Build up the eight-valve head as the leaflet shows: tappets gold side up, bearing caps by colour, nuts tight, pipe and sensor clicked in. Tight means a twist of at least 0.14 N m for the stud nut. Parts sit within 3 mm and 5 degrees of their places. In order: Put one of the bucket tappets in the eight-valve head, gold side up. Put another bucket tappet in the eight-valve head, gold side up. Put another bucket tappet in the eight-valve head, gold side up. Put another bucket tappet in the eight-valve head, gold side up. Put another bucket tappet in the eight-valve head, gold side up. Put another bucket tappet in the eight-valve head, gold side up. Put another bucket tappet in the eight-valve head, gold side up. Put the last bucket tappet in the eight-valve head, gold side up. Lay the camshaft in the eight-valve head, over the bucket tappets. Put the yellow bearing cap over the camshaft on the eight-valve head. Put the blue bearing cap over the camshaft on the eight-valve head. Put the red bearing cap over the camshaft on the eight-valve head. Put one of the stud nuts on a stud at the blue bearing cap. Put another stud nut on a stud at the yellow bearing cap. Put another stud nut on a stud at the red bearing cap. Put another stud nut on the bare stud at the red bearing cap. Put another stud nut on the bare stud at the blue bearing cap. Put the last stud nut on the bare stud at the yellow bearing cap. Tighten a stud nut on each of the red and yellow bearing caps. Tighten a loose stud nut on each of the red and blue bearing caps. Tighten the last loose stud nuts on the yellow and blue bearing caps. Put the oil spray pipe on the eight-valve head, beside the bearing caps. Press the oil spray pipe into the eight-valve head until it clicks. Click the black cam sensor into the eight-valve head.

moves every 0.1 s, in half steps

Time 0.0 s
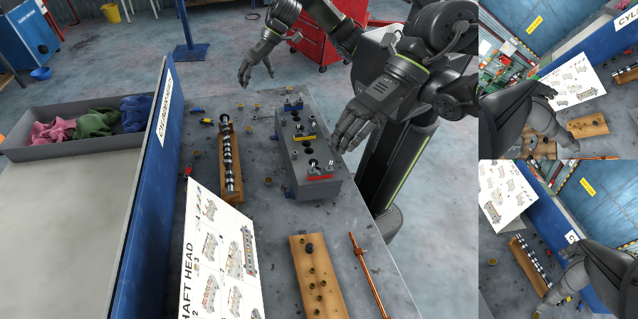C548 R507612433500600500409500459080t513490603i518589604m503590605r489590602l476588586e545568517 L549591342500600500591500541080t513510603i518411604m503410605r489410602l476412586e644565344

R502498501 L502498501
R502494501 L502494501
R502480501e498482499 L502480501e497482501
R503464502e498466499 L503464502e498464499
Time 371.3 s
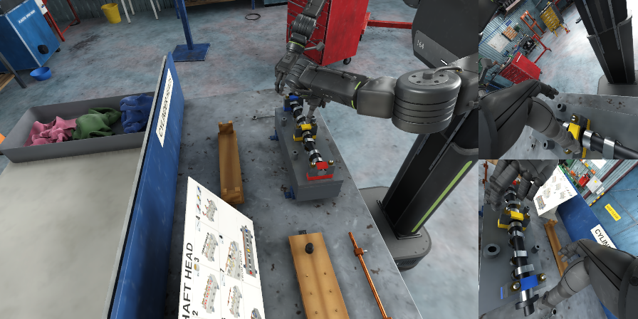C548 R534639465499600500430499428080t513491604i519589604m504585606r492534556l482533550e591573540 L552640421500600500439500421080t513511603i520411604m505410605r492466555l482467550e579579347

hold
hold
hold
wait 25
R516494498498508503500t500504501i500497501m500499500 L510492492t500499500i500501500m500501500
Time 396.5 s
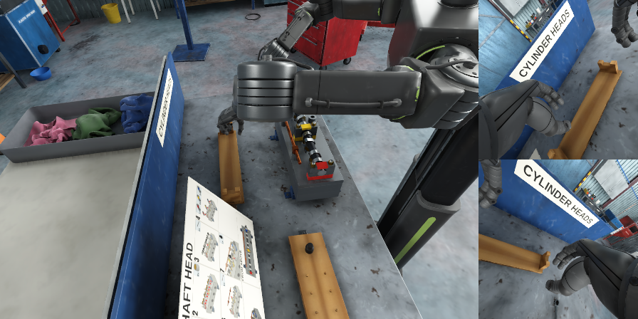C548 R497646454500600500406500534029t512519605i520560605m505560605r492534556l482533550e570583501 L484646413505600499594495467029t513482605i520440605m505440605r492466555l482467550e507563339

hold
L500500500501500503500
hold
hold
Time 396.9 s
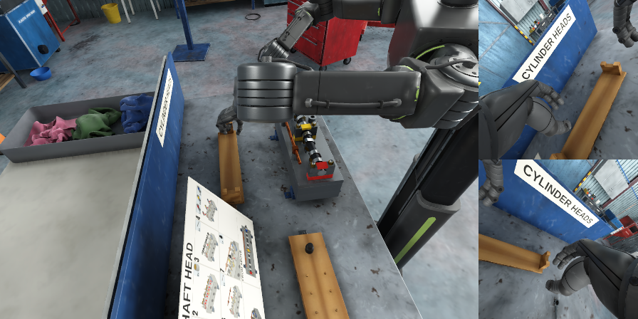C548 R497646454500600500406500534029t512519605i520560605m505560605r492534556l482533550e570583501 L482646413500600500594500466029t513482605i520440605m505440605r492466555l482467550e507563339

L501498498
B498498503
B492491511
B485481523
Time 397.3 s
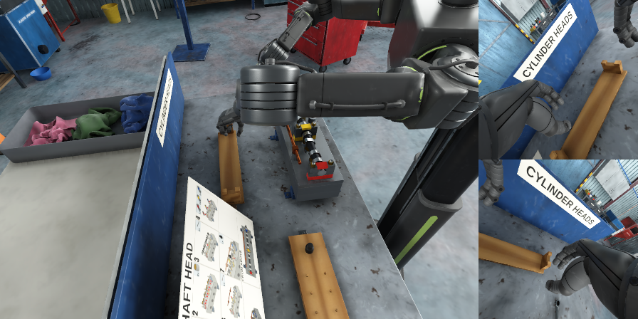C548 R498646453501600500405500531029t512519605i520560605m505560605r492534556l482533550e570583501 L484646411500600500595500468029t513482605i520440605m505440605r492466555l482467550e510563338

B477471535
B471463545
B466457552
B463453557
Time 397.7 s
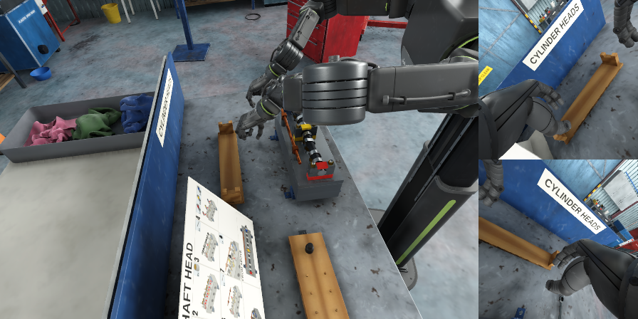C548 R507645448500600500402500520029t512519605i520560605m505560605r492534556l482533550e572583505 L498645405500600500598500480029t513482605i520440605m505440605r492466555l482467550e533563335

B461451560
B462451560
B464453557
B467458551
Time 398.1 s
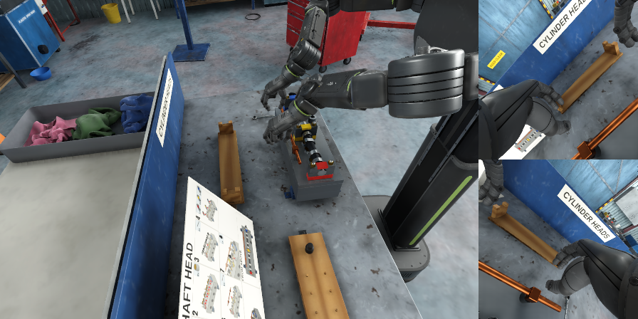C548 R522646442500600500400500500029t512519605i520560605m505560605r492534556l482533550e574583510 L522646398500600500600500500029t513482605i520440605m505440605r492466555l482467550e566563336

B472465543
B478473534
B485482523
B493492510
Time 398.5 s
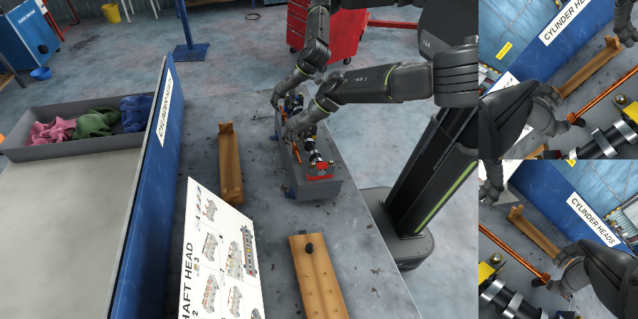C548 R529646441500600500400500491029t512519605i520560605m505560605r492534556l482533550e574583513 L533645397500600500600500509029t513482605i520440605m505440605r492466555l482467550e586563340

hold
hold
hold
hold
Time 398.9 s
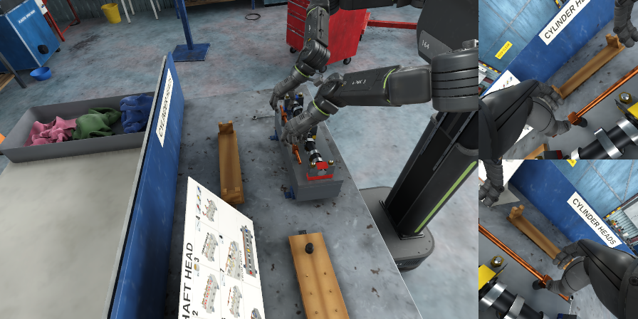C548 R528646440500600500400500491029t512519605i520560605m505560605r492534556l482533550e575583513 L532646396500600500600500509029t513482605i520440605m505440605r492466555l482467550e586563340

hold
hold
hold
hold
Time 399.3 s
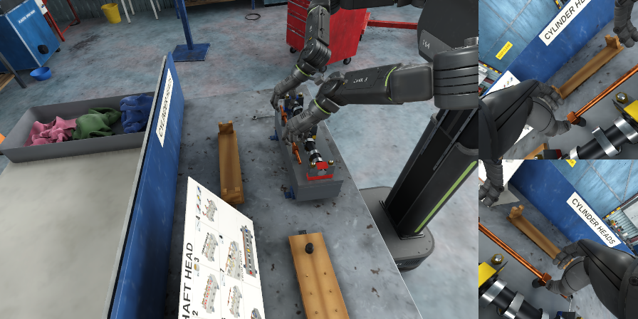C548 R529646440500600500400500491029t512519605i520560605m505560605r492534556l482533550e575583513 L533646396500600500600500509029t513482605i520440605m505440605r492466555l482467550e586563340

hold
hold
L504498501
hold
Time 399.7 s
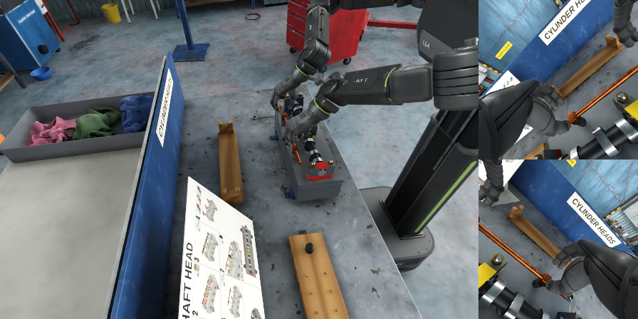C548 R529646440500600500400500491029t512519605i520560605m505560605r492534556l482533550e575583513 L533646396500600500600500509029t513482605i520440605m505440605r492466555l482467550e586563340

hold
R503516502 L502516501
R506534506500502500500 L502534504
R506544506 L503546507
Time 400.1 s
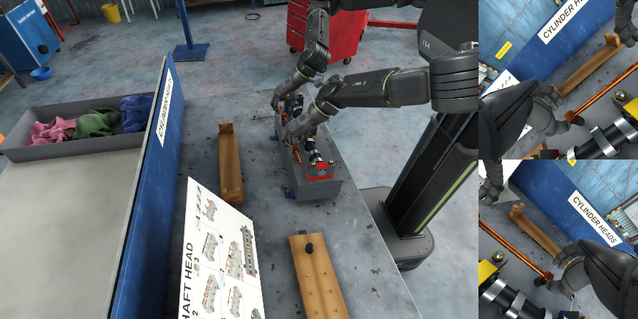C548 R529649441500600500400500491029t512519605i520560605m505560605r492534556l482533550e575585513 L533649396500600500600500509029t513482605i520440605m505440605r492466555l482467550e586565340

R504544505t500504500i500497500m500497500 L502544504t500497500i500502500m501502500
R503532502t500506500i500494500m500495500 L503532502t500495500i500505500m501504500
R503518502m500495500 L502518501m500504500
R504508501t500505500i500494500m500495500 L503508499t500495500i500505500m500504500
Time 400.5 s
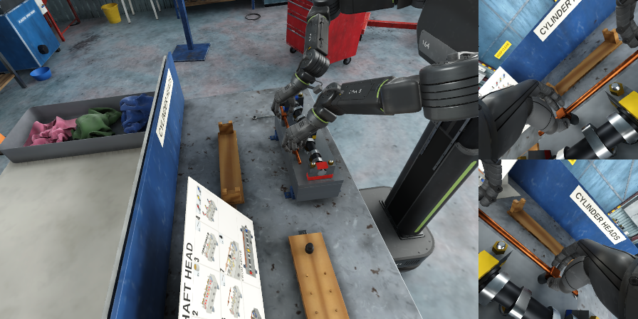C548 R529654441500600500400500492018t512524605i520554606m505555605r492534556l482533550e575588513 L533654397500600500600500509021t513477605i520444605m505444605r492466555l482467550e585569341

R503504499t500504500i500494500m500495500 L503504499t499496500i500505500m500504500
Rt500503500i500494500m500495500 Lt499496500i500505500m500504500
Ri500498499m500499499 Lt500501500i500505500m500504500
Rt502515495i499493497m500494497r500500498l500500499 Li499500500m500502500
R503504499t503528488i498487494m499489494l500500498 L503504499500502500500t501486496i498506498m500505498r500500499
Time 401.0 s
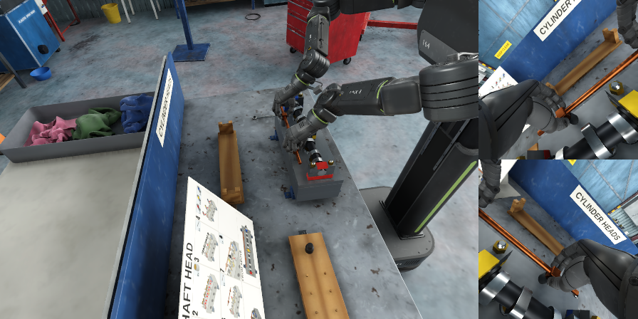C548 R529654441500600500400500492014t512525605i520551605m505552605r492534555l482533550e575588513 L533654397500600500600500509016t513477605i520448606m505448605r492466555l482467550e585570341

R503508499t505535482i497483493m499485492r500500497 L503508499t503472489i498511495m499509495r500500497l500500498
R502514501l501500498 L503514499t504464482i498516493m499514492
R502522501i496482493m500484493r500500498l501500498 L500520500t504466483i498516493m499514493e499528497
R500526500r500500498 L500526500r500500498l501500498e502534497
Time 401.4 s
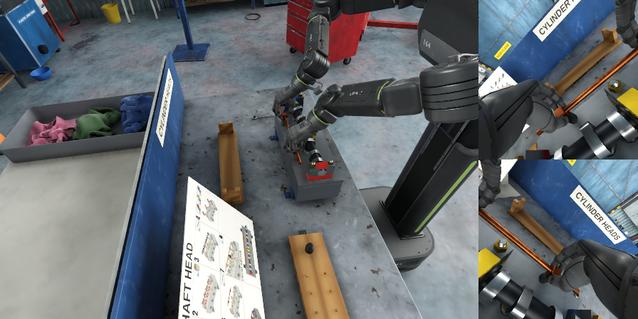C548 R529655441499600500400499492011t513527604i520552605m505552605r492534552l483533547e575589512 L533655397499600500600501508012t513473604i521449605m506449604r492466553l482467548e585571341

R500528500i497481492r500500498l500500498 Lr500500498
Lr500500498l501500498
Ri498482492m497484492r500500498l500500498
R501522498 Lr500500498l500500498
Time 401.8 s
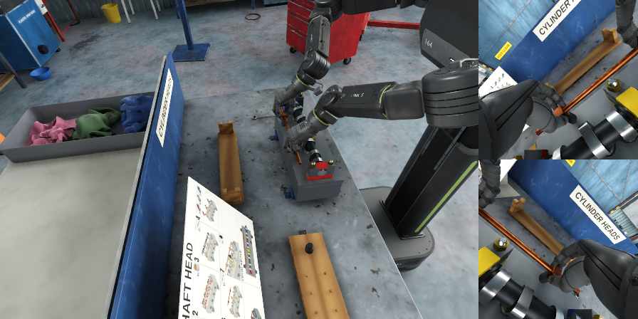C548 R529655441499600500400499492011t513527604i520551605m507551604r492533550l482533545e575589512 L533656397499600500600501508011t513473604i521449605m506449604r492466551l483467546e585573341

R501516498r500500498l500501498 L498514499
R500508500 L498506499
R501500503 L498500499r500499498l500499499
R501494503r500501499l500501499 L500494500
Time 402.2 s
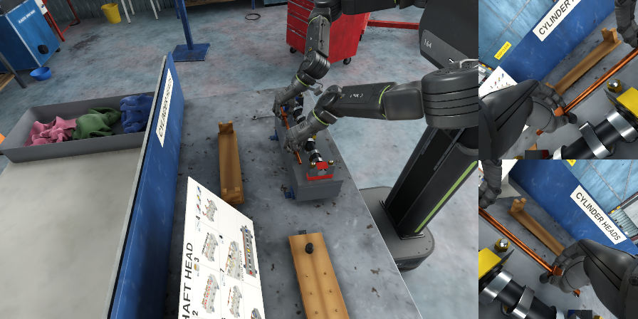C548 R529655441500600500400500491011t512527604i518551605m504551604r492533548l482534544e575589512 L533655397500600500600500508012t513473604i521449605m506449604r492466549l482466544e585573340

L500492500
hold
R502496501
Rt505533483r499501499 Lr500499499l500499499
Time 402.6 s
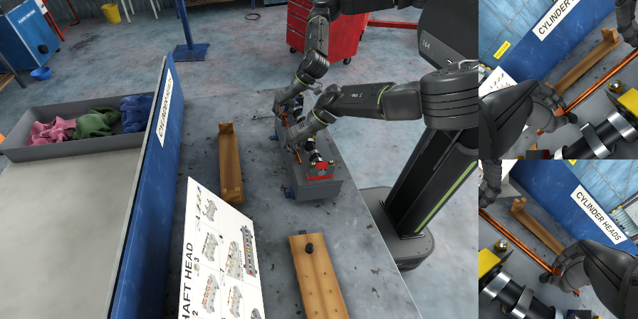C548 R529655441500600500400500491012t512527604i518551605m504551605r492534548l482535543e575589513 L533655397500600500600500508012t513473604i521449605m506449604r492466548l482466544e585572340

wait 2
Rt502518494i500491497m500492497 L500496500t501482494i498508498m499507497
R502498501t501500500i500499500m500499500r501500500 L500498500t500501500i500501500m500501500r500501501l500501501
Rt500499500i500501500m500501500 L500496500i500499500m500499500
R502494501t500501500i499500500m500500499e497490498 L501492498t500499500i500500499m501500500
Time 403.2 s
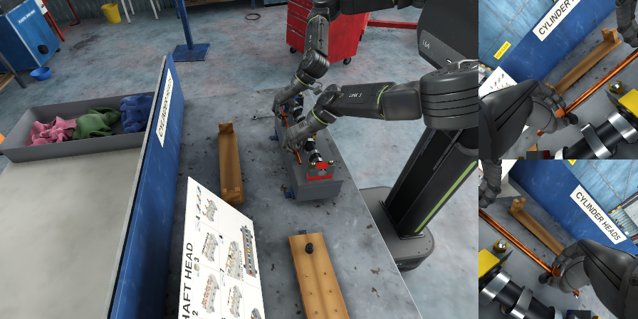C548 R529655441500600500400500492016t512524604i519553605m504553605r492535547l482535543e575589513 L533655397500600500600500508016t513477605i521448605m506448605r492466548l482466544e585572340

R504476505t500501499i499500499m500500499 L503476495t500498500i500499500m500499500
R509456511500498500500t500500499i500501500m500501500 L503456485500502500500t500499499i500499500m500499500
R525438538500492500500t500494499i500508500m500508500r499499501l500500501 L504442455500510500500t500506499i500493500m500493500r500500501l500500501e529456457
R542432567500484500500t500493500i501509500m500509500r499499505l500499503 L505436417500518500500t500512499i499488500m500488500
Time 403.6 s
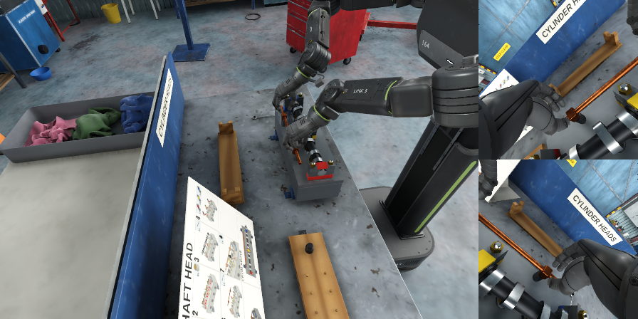C548 R531648444500600500401500489023t512521604i518557605m504557605r492534548l482535543e576585516 L533648393500600500600500505022t513479604i521444605m506444605r492466548l481466544e587569337

R559440599500476500500t500495501i501505500m501505501r500499504 L506446379500526500500t500510500i499490500m500490500r500500504l501501505e582468396
R573456621500472500500l501499504 L509464357500532500500t500505500l501501504e596496389
R581486634500468500500i501499500m501499500r500500502l500500503 L510500345500534500500l500500503e603526393
R585512639501468498500t501500500 L507532341500536500500r500500502l500500501e594538414
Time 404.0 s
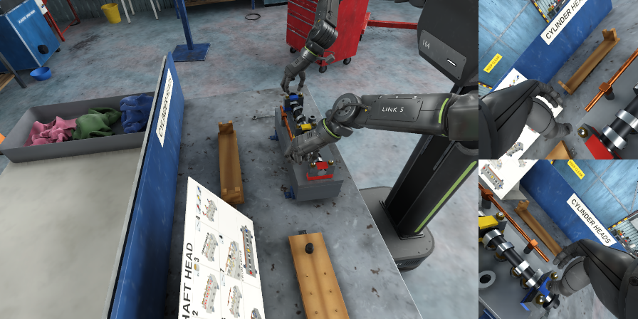C548 R542642463499600500403499474029t512518605i519560605m505560605r492534552l482534548e590579535 L534644371501600500599500488038t513487604i520436605m506436605r492466552l482467548e602566320

R584530638501468498500r500500502 L507558341500536500500l500500501e584550431
R578536632501468498500r500500502l500500501 L506572343499534502500t500499500r500500502e569558450
R565534611498474499500 L507578346499534502500l500500501e555554465
R551526585498480499500r500500502l501499502 L506580350499532502500r500500502
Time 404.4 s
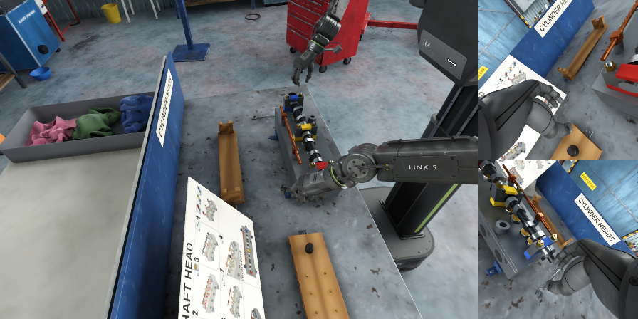C548 R553647484500600500409500459029t513518604i520560605m506560605r492534554l482534549e613578551 L535655346502600501595499469037t513486604i520436605m506436605r492466554l482467549e614574310

R533516551 L503580372499526504500
Rl500499501 L501580402499520504500
L502582436
L503582463499508502500
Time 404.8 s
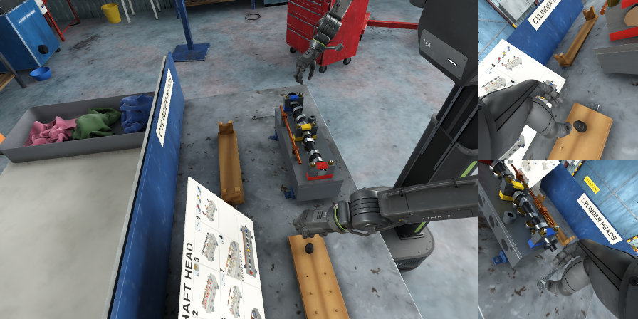C548 R556649488500600500411500455029t513518604i520560605m506560605r492534555l482533550e620578554 L535669330500600501591500459037t513486604i520436605m506436605r492466555l482467550e617583309

L504576483
Rl501500500 L503566495
L503546499
hold
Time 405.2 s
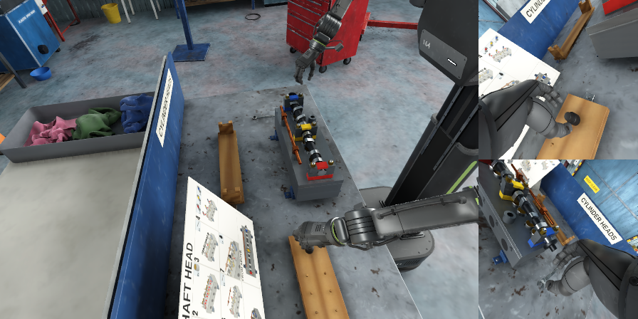C548 R556649488500600500410500455029t513518604i520560605m506560605r492534555l482533550e620578554 L535679329500600500591500458037t513486604i520436605m506436605r492466555l482467550e615592312

hold
hold
hold
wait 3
L502498504
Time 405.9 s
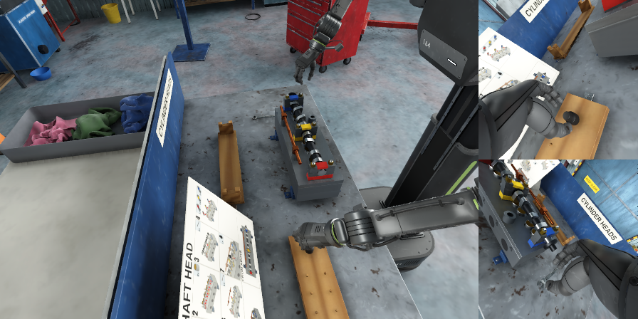C548 R556649488500600500410500455029t513518604i520560605m506560605r492534555l482533550e620578554 L535679329500600500591500458037t513486604i520436605m506436605r492466555l482467550e615592312

hold
hold
L502498501
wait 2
L503512499
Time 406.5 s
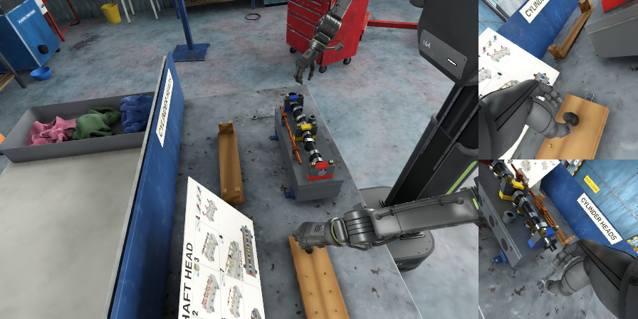C548 R556649488500600500410500455029t513518604i520560605m506560605r492534555l482533550e620578554 L535679329500600500591500458037t513486604i520436605m506436605r492466555l482467550e615592312

L503528499
L503540499
L503542499499502502500t500498500i499502500m500502500
L503532499t500495500i499504500m500504500
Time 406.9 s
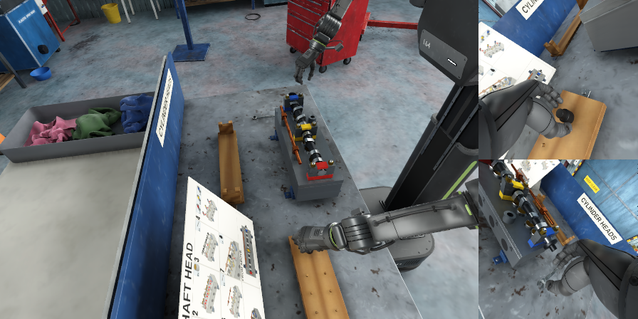C548 R556649488500600500410500455029t513518604i520560605m506560605r492534555l482533550e620578554 L535686329500600500590500457035t513485604i520437605m506437605r492466555l482467550e614597314

Li500504500
L503508499t500496500i500504500m500504500
Lt500497500i500504500m500504500
Lt499497500i500504500m500504500
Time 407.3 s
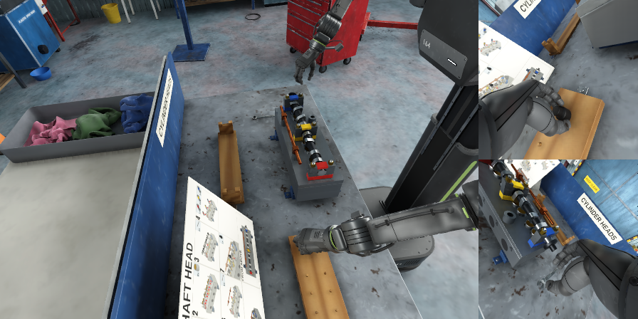C548 R556649488500600500410500455029t513518604i520560605m506560605r492534555l482533550e620578554 L535687329500600500590500457026t513480604i520441605m506441605r492466555l482467550e615599315

L502500501t499497500i500504500m500504500
Lt500496500i500504500m500504500
Lt500496500i500504500m500504500
Lt500501500i500504500m500502500
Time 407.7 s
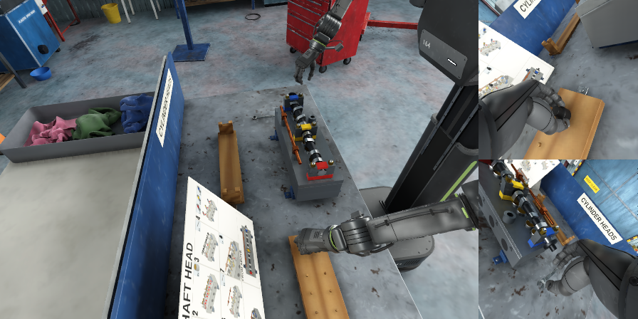C548 R556649488500600500410500455029t513518604i520560605m506560605r492534555l482533550e620578554 L535688329500600500590500457020t512478605i520446605m506446605r492466555l482467550e614599315

Lt501494498i500502499m499502499
L503492499t502482495i499506498m499507497r500500498l501500499
L503486499t503474490i498510496m499510495l501500498
L503474499t502480493i498508497m500508496r500500497e496476492
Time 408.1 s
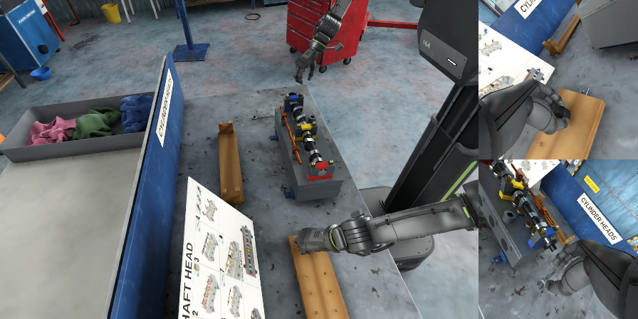C548 R556649488500600500410500455029t513518604i520560605m506560605r492534555l482533550e620578554 L535686329500600500590500457016t513475604i520446605m505446605r492466554l483467548e615598315

L502464501i498510497m500510496l500500498
L502448504t501482494r500500498l500500498
L503432509i499511497r499500498
L508408534500504500500
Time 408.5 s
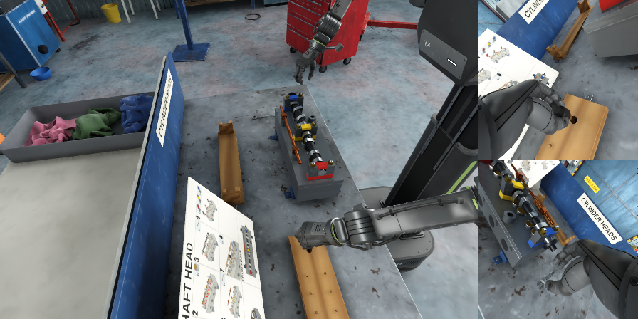C548 R556649488500600500410500455029t513518604i520560605m506560605r492534555l482533550e620578554 L535678330499600500590500457016t513475604i520446605m505446605r492466551l482467546e615592312

L513388559501508498500t501480493r500500498l500500498
L518372584501512498500t502477491i498512496m499512495r500500498
L521364598501514498500t502474490i498513495m499513494r500499498e510416485
Re496500499 L524364608500514500500t503473489i498514495m499514494r500499498l500499498e508422491
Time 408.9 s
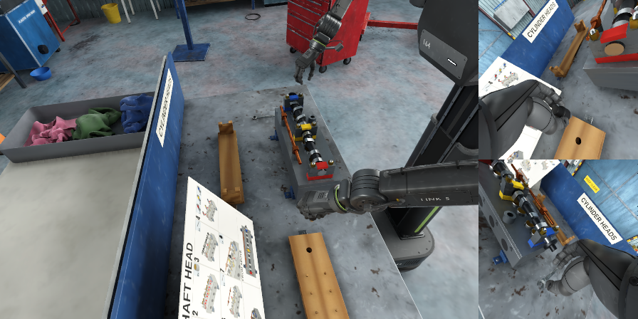C548 R556649488500600500410500455029t513518604i520560605m506560605r492534555l482533550e620578554 L537661341500600500588500452016t512475604i520447605m505446605r492466549l482467544e617578308

L527368614500514500500
L528380624500516500500r500499499
L530394635500518500500
L531416648501520498500
